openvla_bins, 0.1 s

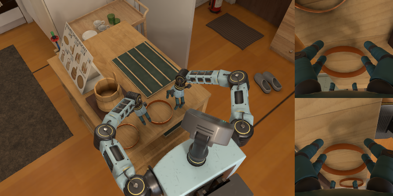R 165 22 1524, -14 64 76, 46 72 -52, 79, tips 19 -48 131, 19 48 131, -19 48 131, -19 -48 131. L -23 107 1477, 23 48 85, -46 -72 53, 79, tips 18 47 131, 19 -48 131, -19 -47 131, -19 48 131. Base. Camera 1328, -5 -57 -82

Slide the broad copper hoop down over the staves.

128 131 133 128 128 128 183 128 128 128 128 128 128 128 128 128 128 128 128 129 131 133 129 128 128 181 128 128 128 128 128 128 128 128 128 128 128 128 128 128 128
